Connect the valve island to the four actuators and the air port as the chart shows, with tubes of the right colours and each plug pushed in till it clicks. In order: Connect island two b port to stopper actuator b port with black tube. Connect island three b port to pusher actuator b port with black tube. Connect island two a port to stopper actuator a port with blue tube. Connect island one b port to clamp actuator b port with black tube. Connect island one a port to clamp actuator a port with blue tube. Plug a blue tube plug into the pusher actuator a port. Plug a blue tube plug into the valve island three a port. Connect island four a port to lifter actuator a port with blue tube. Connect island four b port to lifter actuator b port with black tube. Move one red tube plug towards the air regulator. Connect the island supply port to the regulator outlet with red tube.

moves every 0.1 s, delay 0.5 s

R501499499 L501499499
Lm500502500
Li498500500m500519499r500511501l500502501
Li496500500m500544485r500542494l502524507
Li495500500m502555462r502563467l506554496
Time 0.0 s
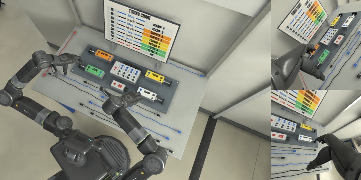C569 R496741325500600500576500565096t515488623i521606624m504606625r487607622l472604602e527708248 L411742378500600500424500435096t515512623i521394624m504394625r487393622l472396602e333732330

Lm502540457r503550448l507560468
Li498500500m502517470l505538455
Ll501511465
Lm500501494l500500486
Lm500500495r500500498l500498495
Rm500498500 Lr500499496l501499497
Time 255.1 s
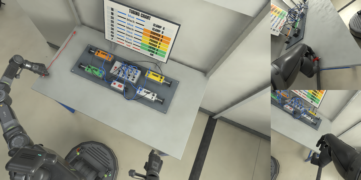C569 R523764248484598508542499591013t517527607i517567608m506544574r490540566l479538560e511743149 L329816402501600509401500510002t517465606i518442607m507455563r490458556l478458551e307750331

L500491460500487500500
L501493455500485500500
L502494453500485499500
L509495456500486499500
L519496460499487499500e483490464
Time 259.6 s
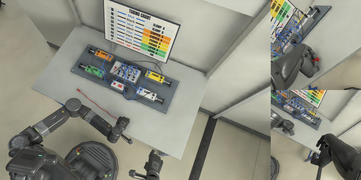C569 R523764248484598508542499591013t517527607i517567608m506544574r490540566l479538560e511742149 L487816304493600505449501414001t516465605i518443608m507455563r490457556l478458551e411767323

L498501498t500501500i500499500
Lt500502500i500499500
Lt500503500i500498500
Lt500503500i499497500
Lt501508501i499492500m500501504r500501502l500501501
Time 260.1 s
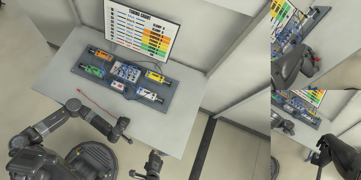C569 R523764248484598508542499591013t517527607i517567608m506544574r490540566l479538560e511743149 L487816304493600505449501414002t516465605i518442607m507455563r490457556l478458551e411767323

Lt501505501i499491500m500500506r500502506l501502505
Lt501502501i499492501m500500506r500501504l500502504
L499499500m499500506r500502504l501502504
R499499500 Lm499501505r500501505l501502503
L498499500t501500500l501501503
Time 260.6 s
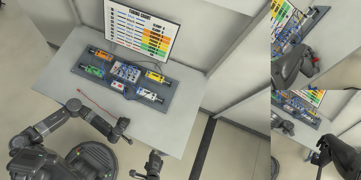C569 R523764248484598508542499591013t517527607i517567608m506544574r490540566l479538560e511743149 L487816304492600505449500414009t516470606i518438607m507456564r490458556l478458551e411767323

Lm500500502r500499503
L498500501i500500501l500500501
Li500501500r500500501l500500501
Li500501500
Li500502500l500499501
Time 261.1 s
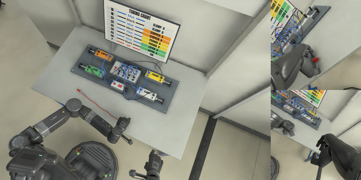C569 R523764248484598508542499591013t517527607i517567608m506544574r490540566l479538560e511743149 L487816304492600505449500414014t517473607i517431608m506457573r490460564l479462557e411767323

L499497500
L498493500
L496485502i500501500
L492476504e499478510
L485469508e494469516
L477464512e486473519
L472461516e480472521
L471462517e478460521
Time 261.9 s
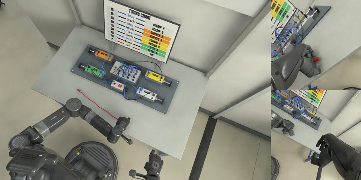C569 R523764248484598508542499591013t517527607i517567608m506544574r490540566l479538560e511743149 L487814304492600505449500414013t517473607i517433608m506456574r490460566l478461559e410766324

L474467515e480458517
L480476510e484469511
L487485506e490481506
L494492503e495490503
hold
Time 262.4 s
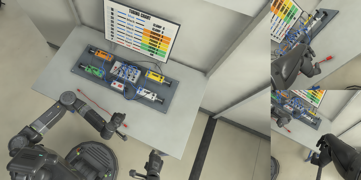C569 R523764248484598508542499591013t517527607i517567608m506544574r490540566l479538560e511743149 L477797310493600505449501414013t518473607i517433608m506456574r490460566l478461559e402750334

hold
hold
R495500506500501499500 L495495503
R490501513499501498500 L490492507
R483503524498502497500 L481489515500501500500
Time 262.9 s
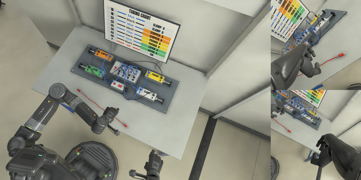C569 R523764248484598508542499591013t517527607i517567608m506544574r490540566l479538560e511743149 L470789314492600505449500414013t518473607i517433608m506456574r490460566l478461559e397740338

R478505534497504496500 L472489523500502500500
R473508541497505495500 L463490530500502500500
R470508545497505495500 L458492533500502500500e449497516
R469508547497505495500 L456493535499502500500e443496513
R469509547497505494500 L455493535500502500500e441497509
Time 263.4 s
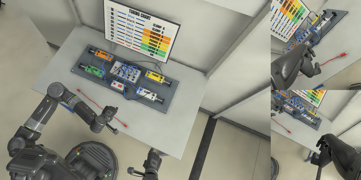C569 R520765253486599507544500590013t517527607i517567608m506544574r490540566l479538560e515742154 L466786316492600505449500414013t518473607i517433608m506456574r490460566l478461559e392739340

R469508546497506494500e514491576 L456492534500503500500e440499505
R469509546497506494500e507490578 L455493534e440501500
R470508545497505494500 L455492535500502500500e440500495
R471511543497505495500 L455493534500503500500
R475518535497504496500 L456493533
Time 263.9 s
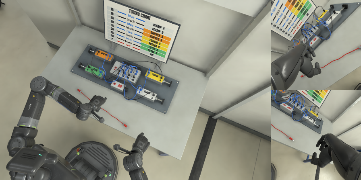C569 R506770276496600502552501586013t517527607i517567608m506544574r490540566l479538560e528738184 L445782334493600505446500416013t518473607i517433608m506456574r490460566l478461559e364738348

R481526527498503496500 L456493534500502500500
R489533516 L457493534500502500500
R495536507500501499500 L459495532500502500500
R499530501 L465503527500502500500
R500520499e500508500 L472513521500502500500
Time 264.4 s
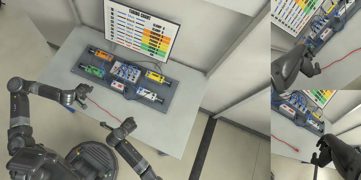C569 R491776299505600496560501580013t517527607i517567608m506544574r490540566l479538560e527736222 L422779352493600505442500419013t518473607i517433608m506456574r490460566l478461559e333739344

R501510498 L482525513
L490532506
L497530502
L499522500
L500511499
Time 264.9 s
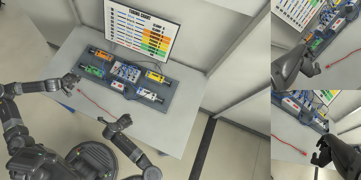C569 R488792304507600494561500579013t517527607i517567608m506544574r490540566l479538560e525743230 L402780368493600505439500421013t518473607i517433608m506456574r490460566l478461559e313741335

L500503498
hold
hold
R500499499
hold
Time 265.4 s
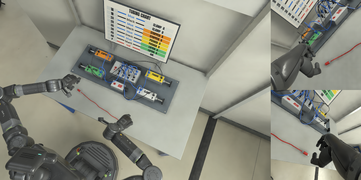C569 R489793304507600495561500579013t517527607i517567608m506544574r490540566l479538560e526743229 L400793370493600505438500421013t518473607i517433608m506456574r490460566l478461559e310745333

hold
R499498498 L501498498
hold
L501498498
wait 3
R500508498 L500506498
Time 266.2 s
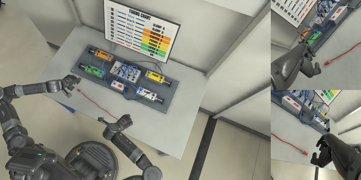C569 R488793304507600495561500579013t517527607i517567608m506544574r490540566l479538560e525743229 L400793370493600505438500421013t518473607i517433608m506456574r490460566l478461559e310745333

R500517498500501500500 L501516497
R500529499 L501528497e501504501
R500536499 L500535497501501501500
R500538499e498519501 L500536498
R500531499501501500500e498514501 L500532498
R500524499 L500524498
R499517498 L500516498
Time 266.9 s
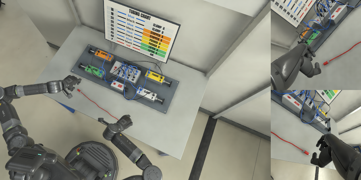C569 R488797303507600494562500579013t517527607i517567608m506544574r490540566l479538560e525747230 L400798369493600505438500421013t518473607i517433608m506456574r490460566l478461559e310746334

R500509499 L500508499
R500505499 L500505499
R500502499
hold
L500500499
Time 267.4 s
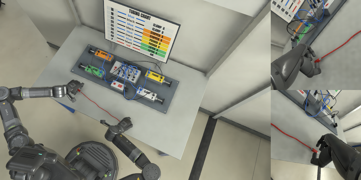C569 R488814304507600495563500578013t517527607i517567608m506544574r490540566l479538560e524755230 L400814369492600506438500422013t518473607i517433608m506456574r490460566l478461559e312750334

hold
Li500500501
Rt500504500i500496501 Lt500496500i500504501
hold
Rt500504500i500496501 Lt500496500i501505501
Ri500496501 Li501505500
Rt500502500i500496501 Lt500498500i501505501
Rt500502500i500495501 Lt500498500i500505501
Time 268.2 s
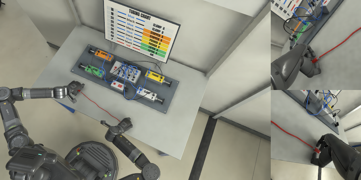C569 R488816304507600495563499578013t517527606i517567607m506544574r490540566l479538560e524755230 L400816369493600506438500422013t517472607i517433607m506456574r490460566l478461559e312751334

Rt500503500i500496501 Lt500497500i500504501
Rt500501500i500500501 Lt500500499i500501499
Rt500501499i500499499m500500499r500500499l500501499 Lt500498498i500502498m500500497r500499498l501500498
Rt501502498i501497498m500500497r500500497l501500497 Lr500500497
Rl501500497 Lt501496498i501504499m500500497r500500497l501500497
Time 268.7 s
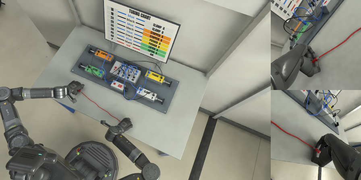C569 R488816304507600495563499578005t517532606i518560607m506544574r490540566l479538560e524755230 L400816369493600506438500422004t518468607i519441608m506456574r490460566l478461559e312751334

Rt501503499m500500497r500500497l501500497 Lm500500497r500500497
R500501498i500497500m500500497r500500497l500500497 Lm500500497r500500497l500500498
Rm500500497r500500497 Lt500497499m500500497r500500497l500500498
Rm500500497r500500497l500500498 Lm500500497r500500497l500500498
R500501498498500499500m500500497r500500497l500501498 L500500499500500501500
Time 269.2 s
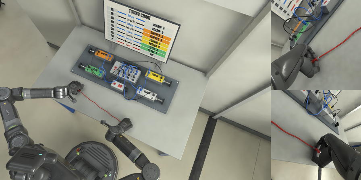C569 R488816304507600495563499578003t518534606i519559606m506544572r490540564l479539558e524755230 L400816369493600506438500422002t517466606i518442607m506456571r490460563l479461557e312751334

R500501498494500495500 L500500498504500507500m500499498r500499498l500499498
R500500499489500490500i500496499m500500497r500501498l500501499 L500500498507500513500
R500500499486500488500 L501500498509500516500
R500500499485499487500 L501500499509500517500m500500499r500498499l500499499
R499500498485499487500t500504498m500501500r499502499l500501499e483492531 L500500498510501518500
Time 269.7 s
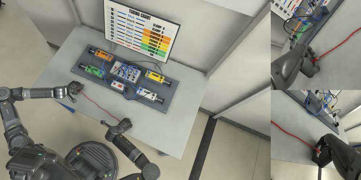C569 R488816304507600495563500578002t518534606i518558607m506544567r491540560l479539554e524755231 L400816369493600506438500422002t518466606i519442607m506456566r490460559l479461554e312751334

R499500498485499487500 L500500498510501518500
R500500499485499487500 L500500498509501518500
R500501499485499487500e480490529 L500500499509501517500e528501510
R500501498485498486500e478483529 L500500499510501517500
R500501498485498486500e475483529 L500501499510502518500
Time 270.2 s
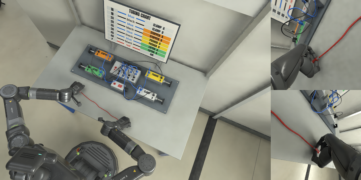C569 R488815303527593474562504578002t518534606i519558607m506544564r490541558l479540553e518752244 L400815369468592521438496422002t518466606i519443607m506455565r490458557l478459552e322752340

R500501498486498486500e475487526 L500501498510502517500
R500501498488499487500 L500501498510501515500
R501501498492499491500 L500501499507501510500
R501501498
L499500499
